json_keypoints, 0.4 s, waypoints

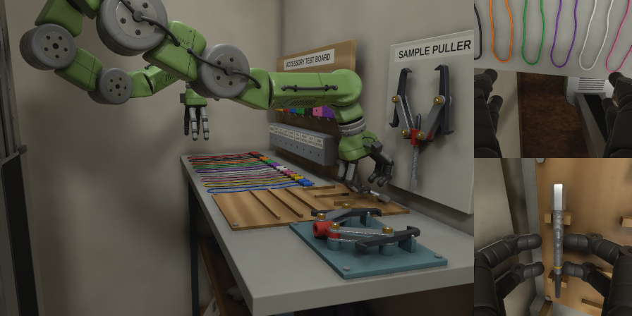R 724 -118 24, 36 -2 -93, -93 6 -36, 21, tips 19 -19 131, 18 19 131, -18 18 130, -18 -18 131. L 392 356 119, 0 0 -100, 0 -100 0, 126, tips 18 74 147, 18 -74 147, -18 -74 147, -18 74 147. Base. Camera 153 -828 259, 30 94 -18, 95 -31 -1
{"right": {"points": [680.8, -115.4, 135.6, 743.1, -119.3, 31.0, 704.5, -116.8, 16.1], "thumb": [18.5, -18.6, 130.9], "index": [18.4, 18.8, 130.5], "middle": [-18.4, 18.0, 130.4], "ring": [-18.4, -18.4, 130.8]}, "left": {"points": [392.6, 355.7, 238.9, 392.4, 282.6, 118.9, 392.4, 428.7, 118.9], "thumb": [18.4, 74.0, 146.6], "index": [18.4, -74.1, 146.5], "middle": [-18.4, -74.1, 146.5], "ring": [-18.4, 74.1, 146.5]}, "base": [0.0, 0.0, 0.000]}

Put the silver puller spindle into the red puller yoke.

{"right": {"points": [682.3, -116.2, 119.3, 744.3, -120.3, 14.4, 704.7, -117.5, -0.5], "thumb": [18.5, -19.0, 130.1], "index": [18.4, 18.9, 130.5], "middle": [-18.4, 18.1, 130.3], "ring": [-18.4, -18.6, 130.9]}, "left": {"points": [393.5, 355.5, 238.6, 393.4, 282.6, 118.5, 393.4, 428.7, 118.7]}, "base": [0.2, 0.0, 0.000]}
